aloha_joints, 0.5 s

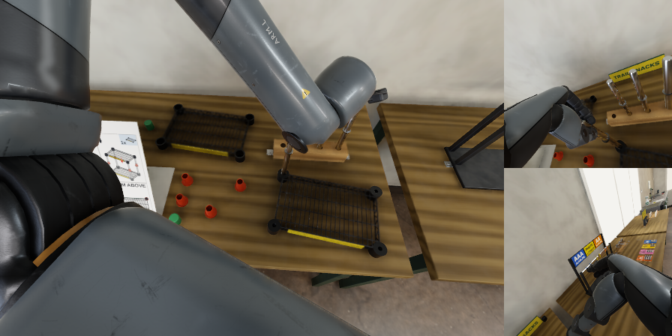R joints -9 41 47 131 -115 76 -114, 467 -344 411, 59 61 -53, 72 -70 0, 96, tips 17 -13 122, 29 106 123, 6 107 125, -18 107 121. L joints 125 52 -122 135 78 -77 152, 480 113 241, 3 -1 -100, -64 -77 -1, 9, tips 17 -33 124, 24 -55 125, 6 -61 125, -13 -40 66. Torso joints 753. Base. Camera 111 34 643, 47 25 -85, 47 -88 0
[2.176, 0.913, -2.133, 2.362, 1.368, -1.341, 2.655, 0.09, 0.017, -0.033, 0.124, 0.024, -0.055, 0.125, 0.006, -0.061, 0.125, -0.013, -0.040, 0.066, -0.158, 0.720, 0.821, 2.293, -2.001, 1.321, -1.988, 1.00, 0.017, -0.013, 0.122, 0.029, 0.106, 0.123, 0.006, 0.107, 0.125, -0.018, 0.107, 0.121, 0.753, 0.000, 0.000, 0.000]

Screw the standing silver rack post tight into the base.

[2.175, 1.069, -2.250, 2.480, 0.999, -1.174, 2.360, 0.00, 0.020, -0.058, 0.113, 0.023, -0.043, 0.119, 0.006, -0.044, 0.117, -0.013, -0.040, 0.061, -0.158, 0.720, 0.820, 2.293, -2.001, 1.321, -1.988, 1.00, 0.017, -0.013, 0.122, 0.029, 0.106, 0.124, 0.006, 0.107, 0.125, -0.018, 0.107, 0.121, 0.753, 0.000, 0.000, 0.000]
